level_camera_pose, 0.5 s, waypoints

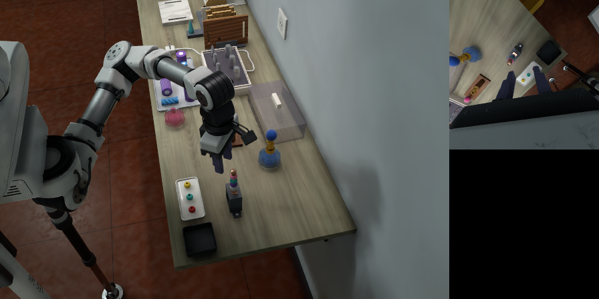R -23 775 631, 5 100 -3, -42 -1 -91, 38. Camera 1020, -2 76 65, 100 3 0
R494694408505600497458499409038

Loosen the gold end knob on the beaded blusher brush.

R502697422500600500436500423038
